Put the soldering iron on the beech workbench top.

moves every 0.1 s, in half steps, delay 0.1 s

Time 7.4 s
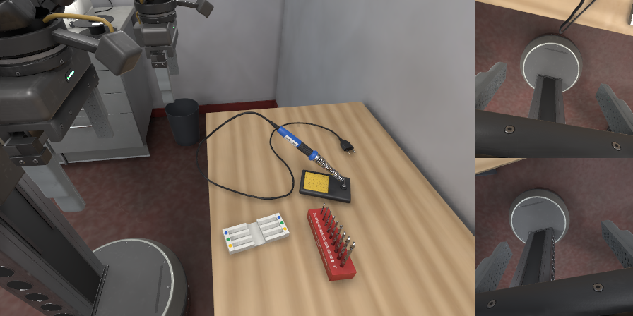C543 R452557308500600500508500400110e454486245 L462569379500600500508500400110e452479438

hold
B500500504
B500500515
B500500531
R501500504 L499500503 B500500547
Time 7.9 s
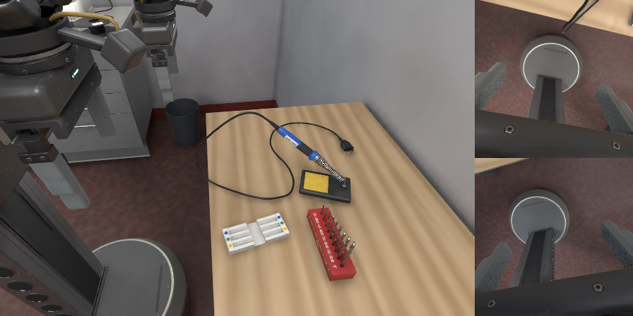C543 R453557309500600501510501401110e455486246 L461569381500600500510500401110e451479439

L499500506 B500500560
B500500567
R499498503 L498500504 B500500572
B500500575
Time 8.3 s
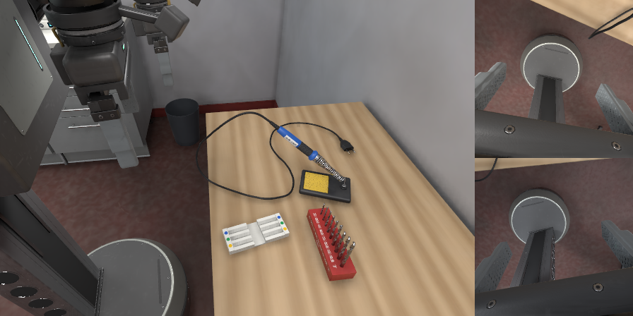C543 R460557326500600500527500404110e472486262 L455569397500600500527500404110e437479452

B500500574
B500500567
B500500557
B500500544
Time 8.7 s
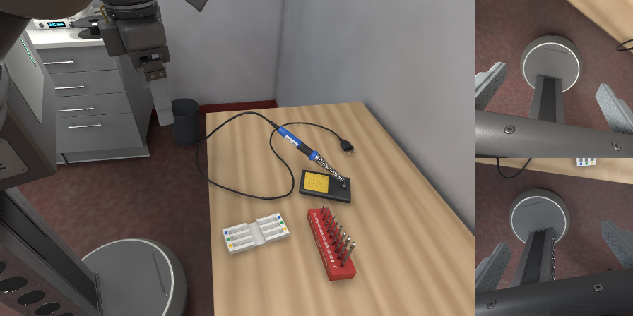C543 R464557345500600500546500411110e489486285 L444569414500600500546500411110e415479464

B500500531
L502498496 B500500515
R501500494 L502500496
L502500496
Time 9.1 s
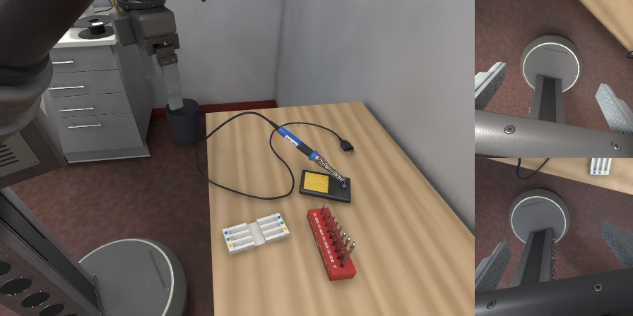C543 R464557353500600500553500415110e495486297 L440569420500600500553500415110e404479468

R501500497
hold
hold
hold
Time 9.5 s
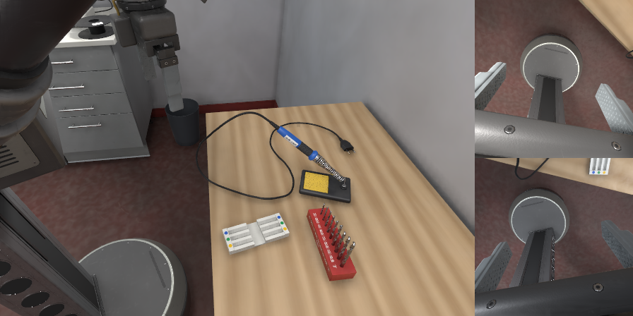C543 R464557352500600500553500415110e495486297 L440569419500600500553500415110e404479468

hold
hold
R516508502502506503489e501504487
R535516505503514508478e502510474
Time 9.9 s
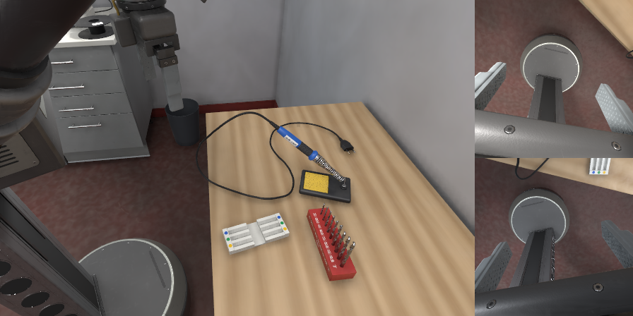C543 R464557352500600500553500415110e495486297 L440569419500600500553500415110e405479468

R563526511505524514500e503516462
R584534513506530516473e503518457
R598542513507534517500e502516460
R601544514508536519489e500516468
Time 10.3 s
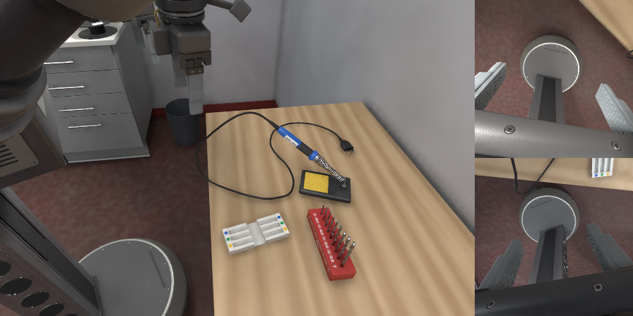C543 R477562354491600504538507408077e495488291 L440569419500600500553500415110e405479468

R597540514508536519500e507522478
R592538515507534517489e504510492
R592540515507534517500e496490505
R598540516508536516500e497488517
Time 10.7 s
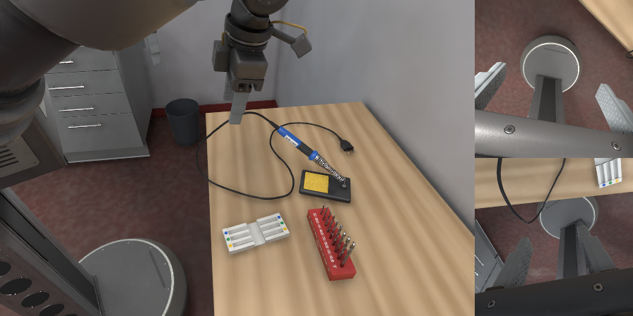C543 R495570356480597511515515402056e496492287 L440569419500600500553500415110e404479468

R602542516508538516500e509508520
R603540517508538519500e525534522
R603544517508538519500e532548526
R604544519508538519500
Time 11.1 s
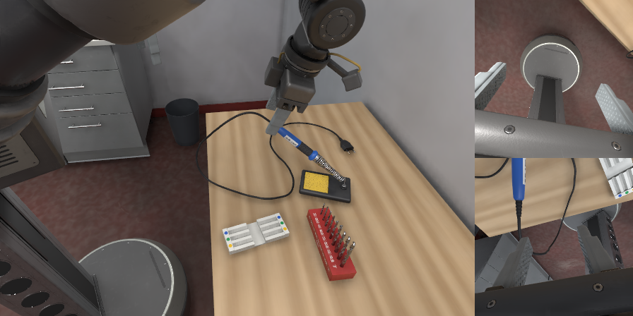C543 R514578359472593522488519403056e498493291 L440569419500600500553500415110e404479468

R600548519507536517500
R591554521507534517500
R566554518506526513500
R539548515506518508500
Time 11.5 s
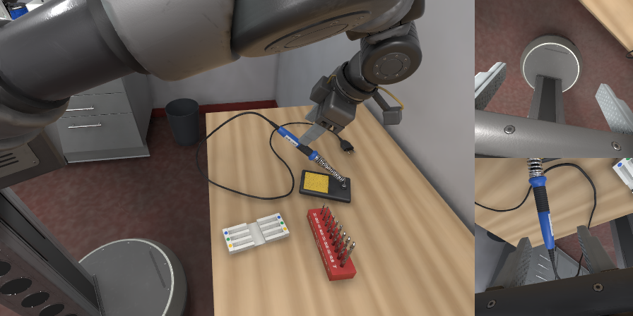C543 R533588363467589533464521409056e505504298 L440569419500600500553500415110e405479468

R516532509
hold
hold
hold
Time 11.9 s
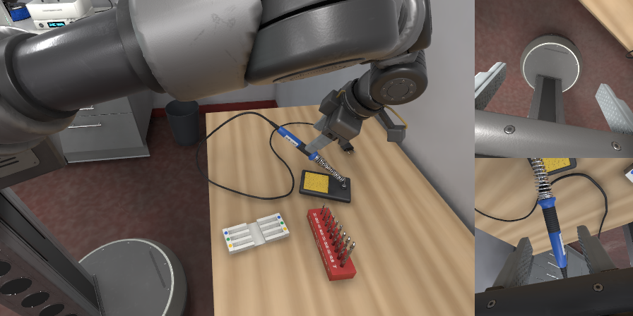C543 R537593364467587536458521412056e507511301 L440569419500600500553500415110e405479468

hold
hold
R494514509498500501500
R488528515498500501488
R483542521
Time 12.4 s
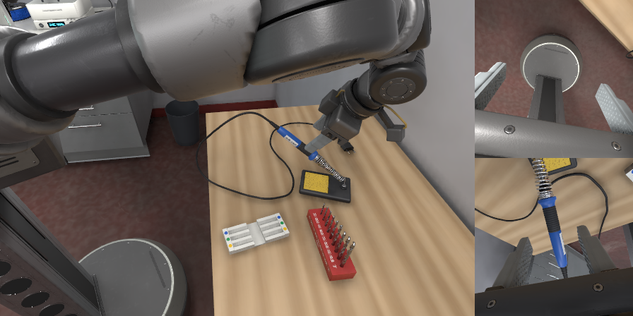C543 R536594364467587536458521412056e507511301 L440569419500600500553500415110e405479468

R483546521499500498475
R482544520
R486536515
R491520508
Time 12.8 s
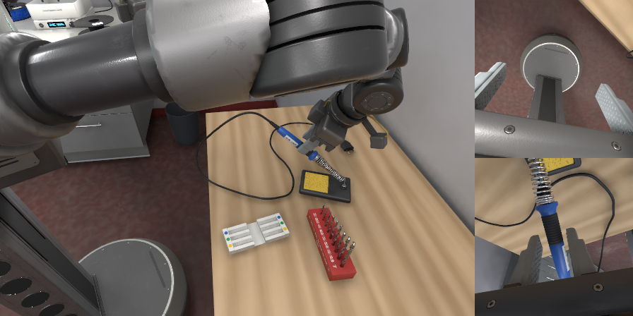C543 R533602368467588535458520411031e509516303 L440569419500600500553500415110e405479468

hold
hold
R500500500500500500469
hold
hold
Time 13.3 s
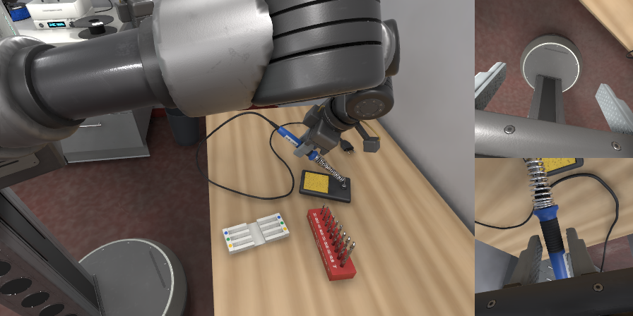C543 R532605370467588535459520411031e509517303 L440569419500600500553500415110e405479468

hold
hold
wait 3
R486488505
R471478507
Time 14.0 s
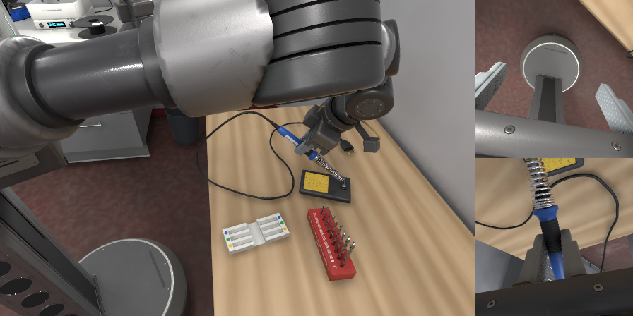C543 R532605370467588535459520411018e509517303 L440569419500600500553500415110e405479468

R453464512
R442456515
R436450519
R436450519
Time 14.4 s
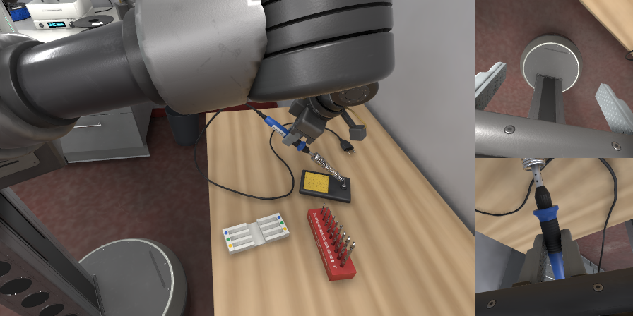C543 R523598372468588535458520411018e508514299 L440569419500600500553500415110e405479468

R436450519
R437456521500502500500
R443476536492508496500
R454502550483516490500
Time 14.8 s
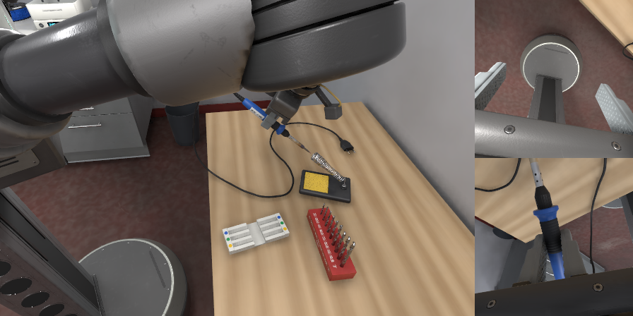C543 R511589376468588535458520412018e506509295 L440569419500600500553500415110e405479468

R470524559477522487500
R481536561476526485500
R485540561474526483500
R486542558476526482500
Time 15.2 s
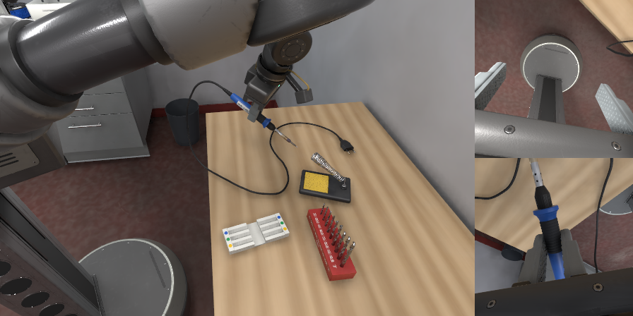C543 R505594387481595525446511416018e506506309 L440569419500600500553500415110e405479468

R485542556476526482500
R486546555476526482500
R487552552474526483500
R488562547474526483500
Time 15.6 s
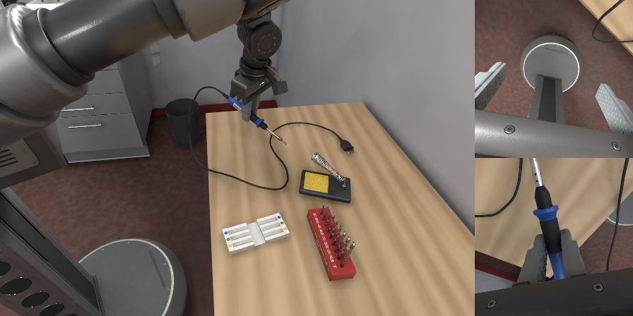C543 R503603398495599511433505426018e504507331 L440569419500600500553500415110e405479468

R490574538474526483500
R493582529477524484500
R495588518481520486500
R498588511485516488500
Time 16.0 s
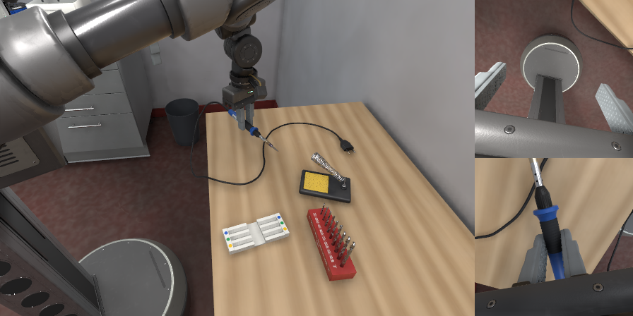C543 R501617405505600494422500438018e497515353 L440569419500600500553500415110e405479468

R499572503487512492500
R502552499491508494500e489552529
R501526497
R499510498
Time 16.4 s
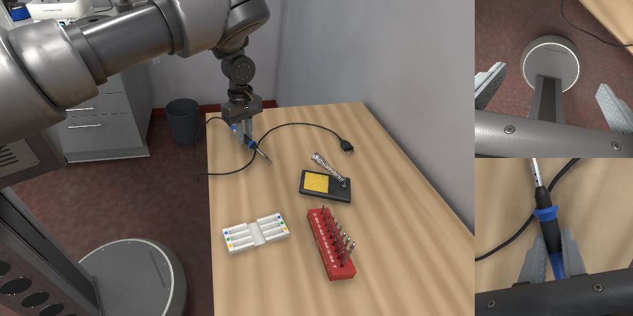C543 R501630406509599486417500444018e493527364 L440569419500600500553500415110e405479468

hold
hold
hold
R500500500
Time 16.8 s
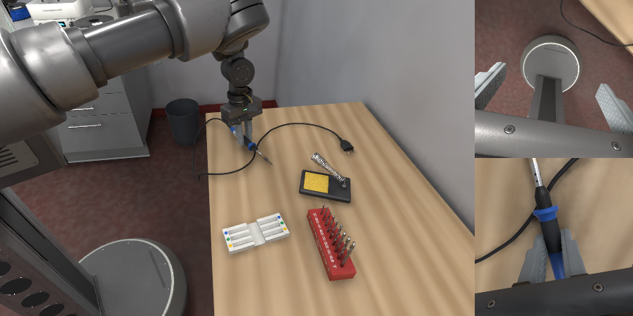C543 R501631406509599486417500444018e493528364 L440569419500600500553500415110e405479468

R500504500
R502510499
R500512500
R500512500
